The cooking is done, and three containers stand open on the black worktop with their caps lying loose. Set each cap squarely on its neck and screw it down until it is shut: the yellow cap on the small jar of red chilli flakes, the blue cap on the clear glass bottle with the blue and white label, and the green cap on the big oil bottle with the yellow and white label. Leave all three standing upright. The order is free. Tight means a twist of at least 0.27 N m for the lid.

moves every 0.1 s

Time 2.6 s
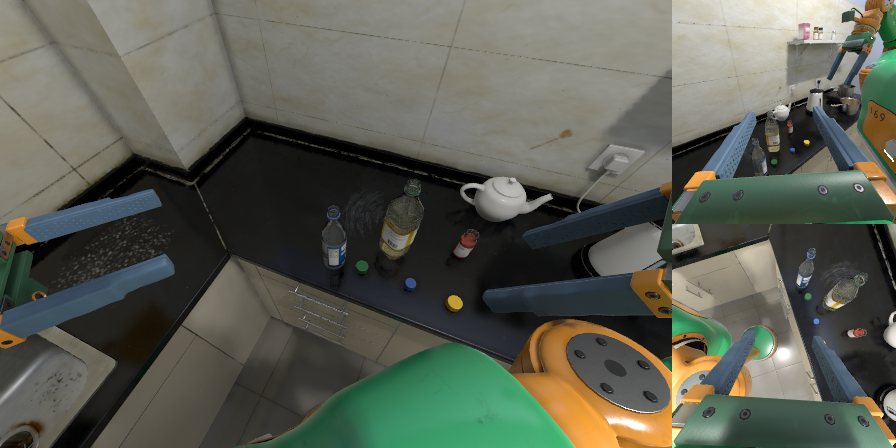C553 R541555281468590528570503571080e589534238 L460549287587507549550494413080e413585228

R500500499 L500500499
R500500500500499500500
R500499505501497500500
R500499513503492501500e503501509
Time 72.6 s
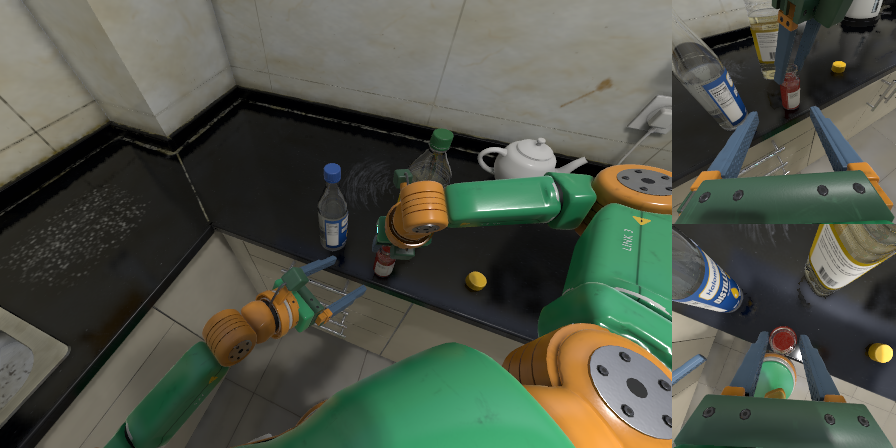C553 R527618325503594535600500493043e575552296 L506617309567545559566500424072e434598234

R500500499 L520512512
L522513512501500500500
R499498497 L522512512
R499496497 L516508510501500499500
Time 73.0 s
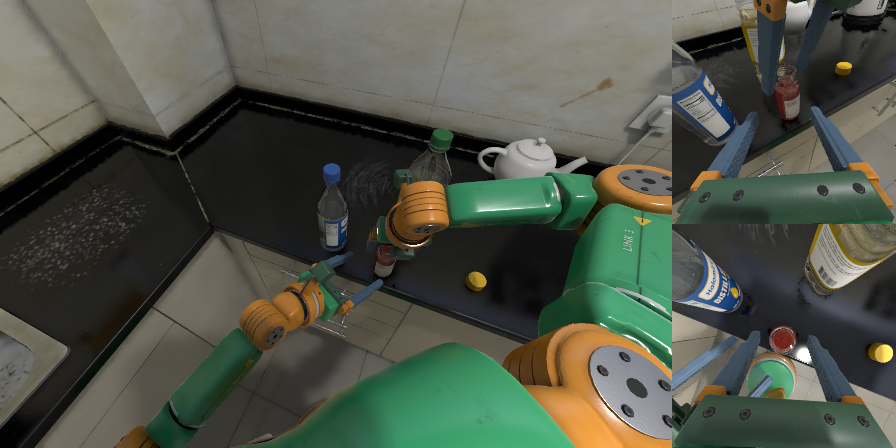C553 R526618325502594535600500493066e575552296 L515623314568544559565500424072e442600239

R499493496 L510505506
R501489495499497499500 L505502502
R504485493499493498500
R508484492498487496500
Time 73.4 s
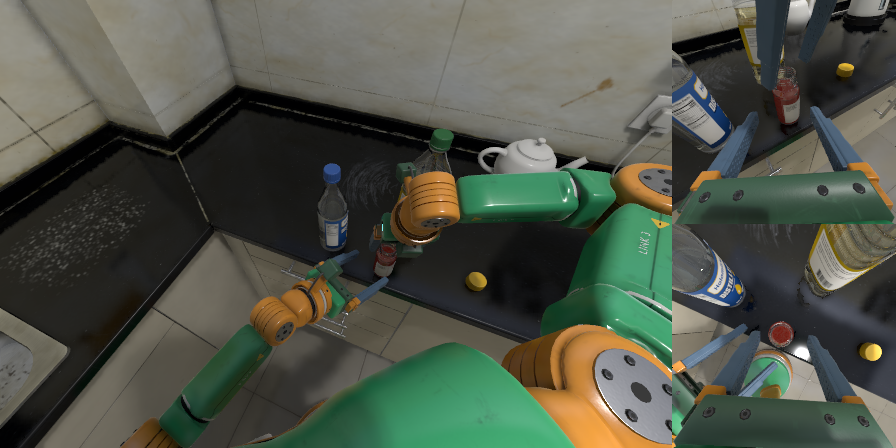C553 R528612323502594533600498500066e576550294 L518624316568544559565500424072e445599241

R513486492497480494500
R518490494496473492500
R521493495495468491500
R522496495495466491500
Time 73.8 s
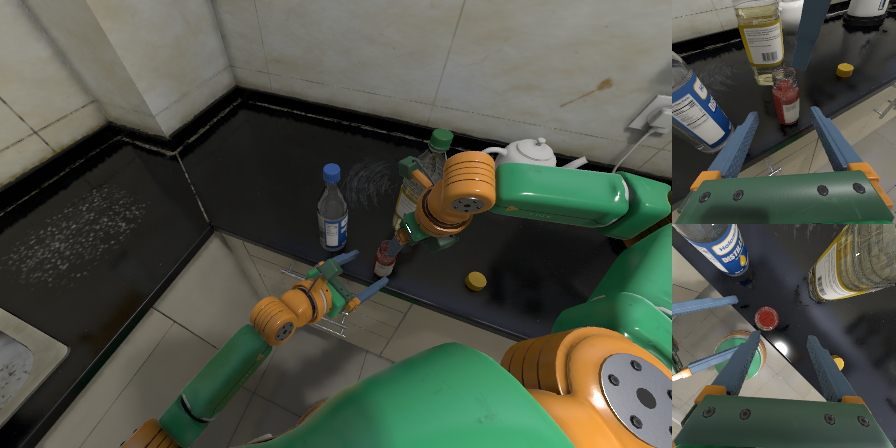C553 R536608320500596527591488541066e583550287 L518624316568544559565500424072e445599241

R523498495496465491500
R524501495496464491500
R525504496496463490500
R525508496497463491500
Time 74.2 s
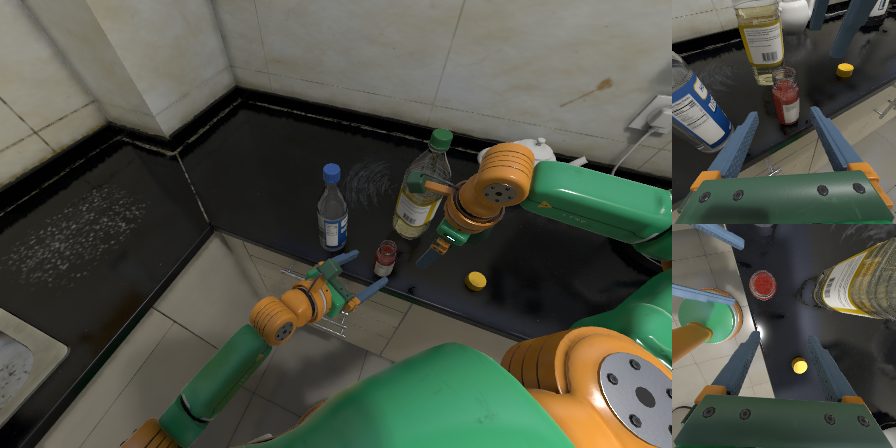C553 R547609319501598519555483582066e588550279 L518624316568544559565500424072e445599241

R526510495497463491497
R527511495497463491497
R527512495497462492500e504503485
R526512495496462493500e503503487
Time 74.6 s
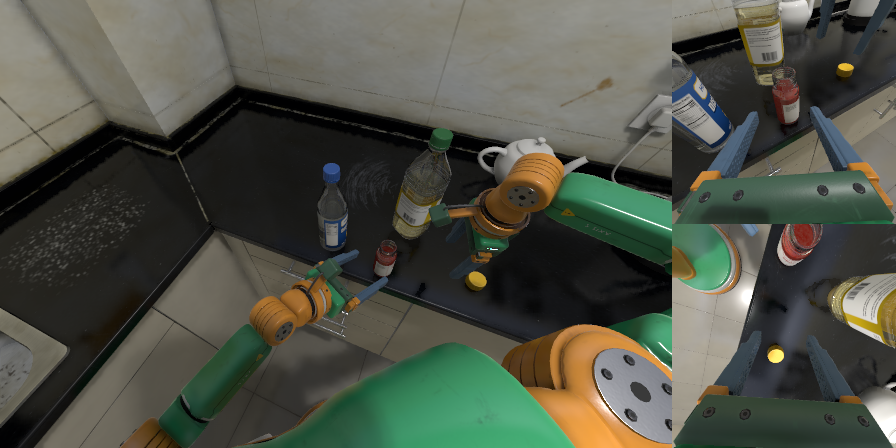C553 R559614317503599514502486599063e591551271 L517624316568544559565500424072e445599241

R525512496496463494500e502503489
R524513497496463495500e502501492
R523515497496463497500e501501494
R521516497496464498500
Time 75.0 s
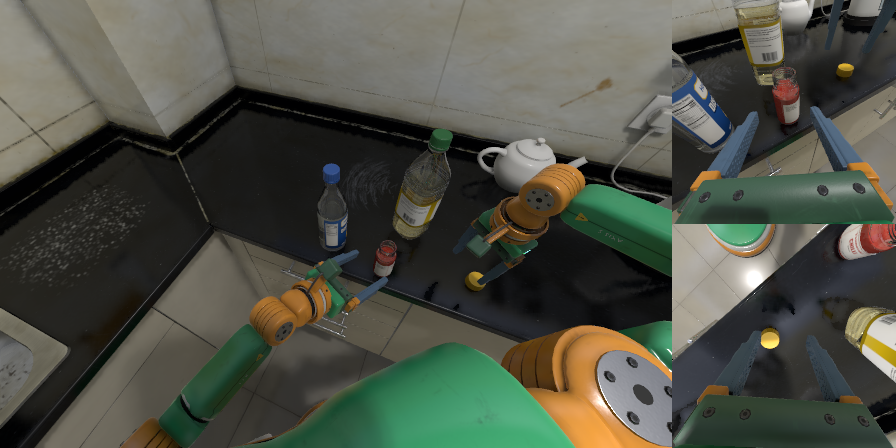C553 R569621316501600507450495586063e592552267 L517624316568544559565500424072e445599241

R520515498497465498500
R518513498497469499500
R515511498497474500500
R510508499498481500500
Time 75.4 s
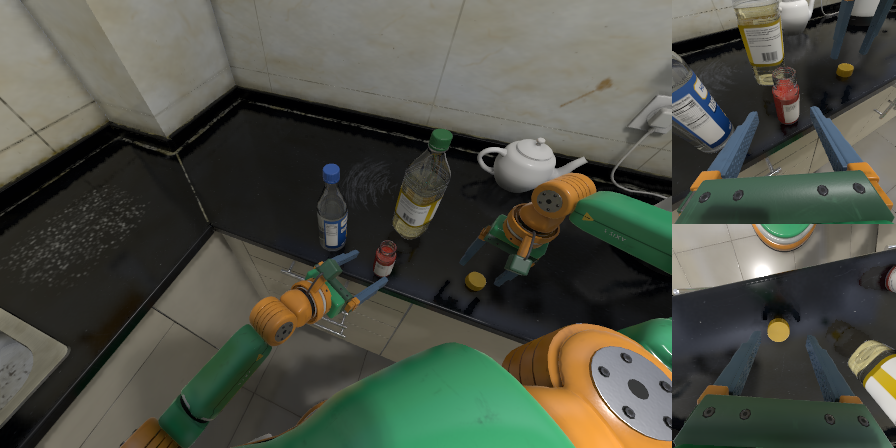C553 R577627315499600501418499558063e592552267 L517624316568544559565500424072e444599241

R506505499500488499500
hold
hold
R500499499500500500500
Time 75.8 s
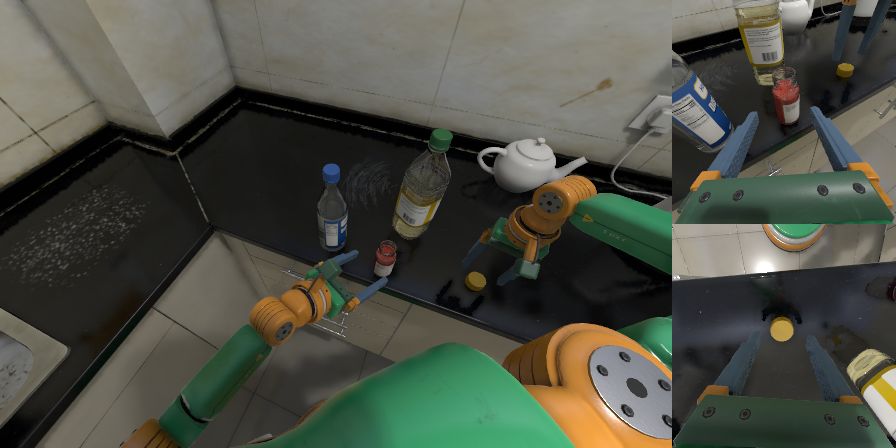C553 R578628315500600501414500551063e592552267 L517624316568544559565500424072e444599241

hold
hold
R500503499 L502501499
R500508498 L505503500
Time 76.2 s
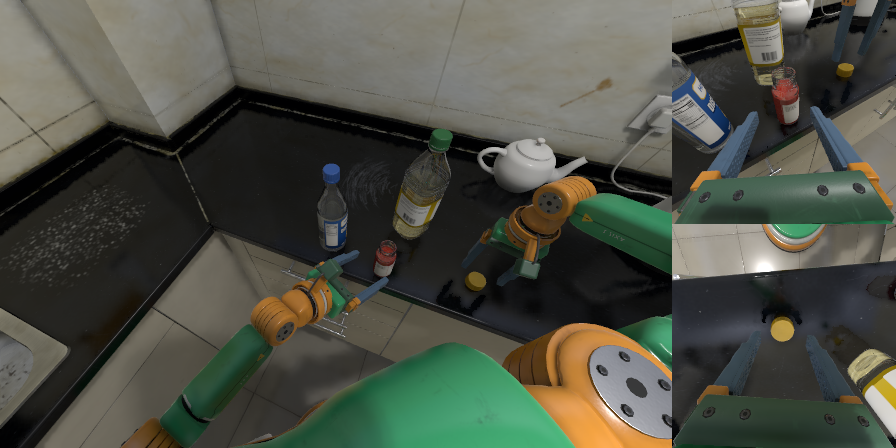C553 R578629315500600500414500551063e592552268 L518625316568544559565500424072e445600241

R501514498 L510507503
R501518499 L514510507
R501518500 L517511512
R501516499 L517511514
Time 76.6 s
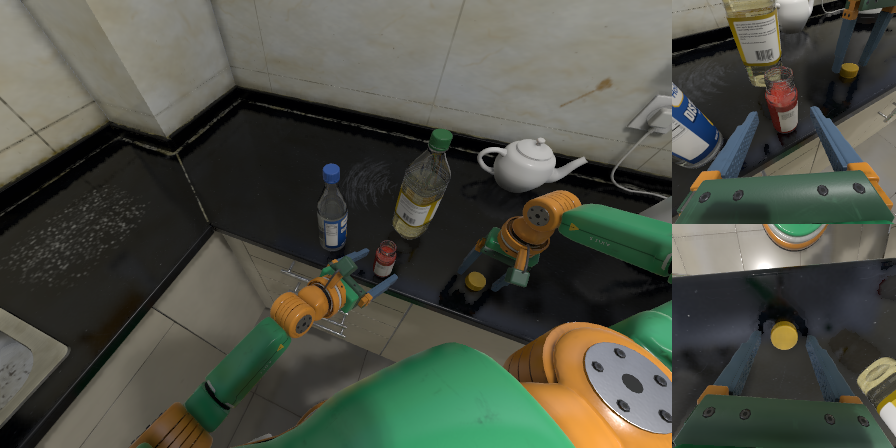C553 R578635315500600500414500551063e591552270 L524628320568544559565500424072e451599245

R500510499 L515509513
R499505499 L512507510
R499502498 L507505506
R499501498500501500460 L503503503
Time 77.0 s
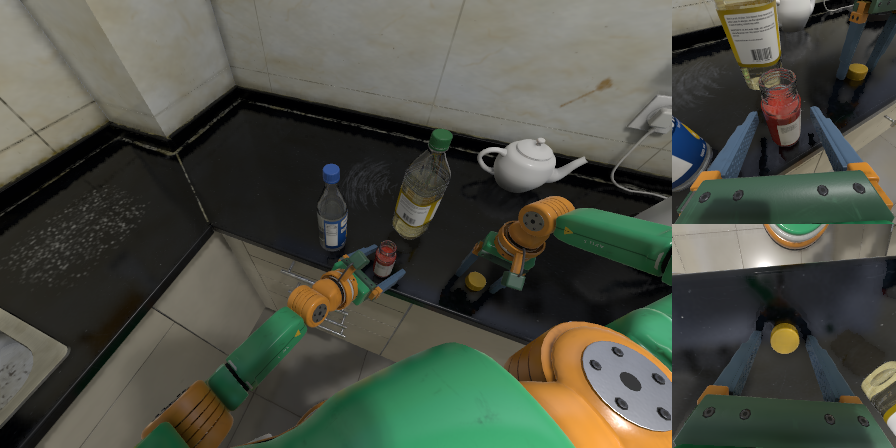C553 R579638315500600500414500551062e590552272 L529632324568544559565500424072e457595250

R499501498500501500460
R498500499500500500460
R498500500500500500490
R498500499500500501490 L499499499500500500460
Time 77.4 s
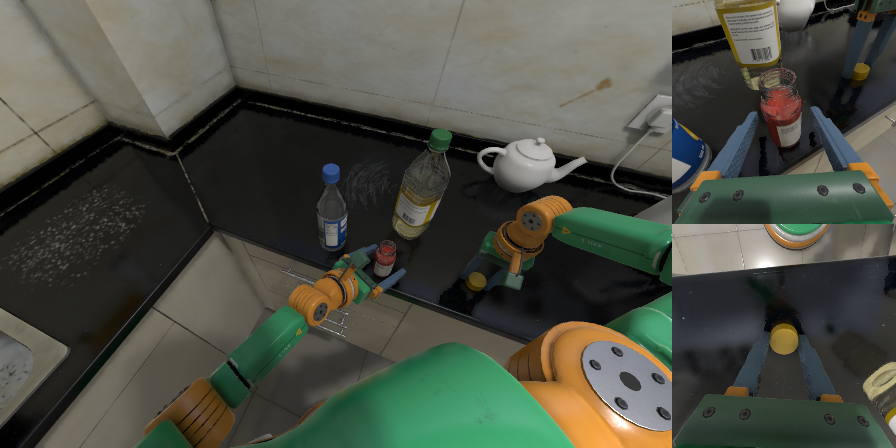C553 R579639315501600500414501551038e590552272 L529632325568544559565500424072e457595251

R499500499500500501490 L500499499500500500460
L500500499500500500460
L500500499500500500460
L500500499500500500490
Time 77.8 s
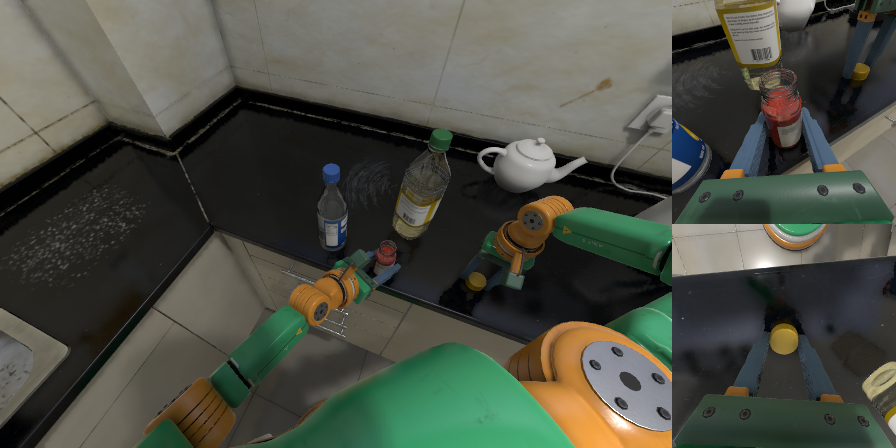C553 R579639315500600500414500551038e590552272 L530632325568544559565500424042e457595251

R499497499 L500500499500500500490
R499493499 L499500499500500500490
R497486499501498499500
R493479500502496499500
